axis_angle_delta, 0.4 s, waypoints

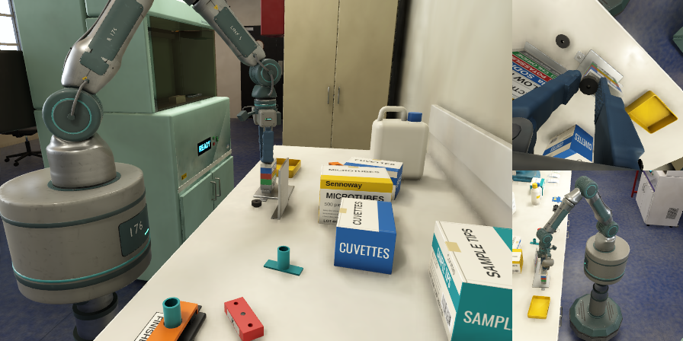R 468 251 120, 1 1 -100, -30 96 0, 28. Camera 626 -776 399, -17 94 -30, 98 18 -1

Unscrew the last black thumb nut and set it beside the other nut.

position: -1.0 -0.9 0.1; rotation: -0.01 0.00 1.00 55.0; gripper: 1.9
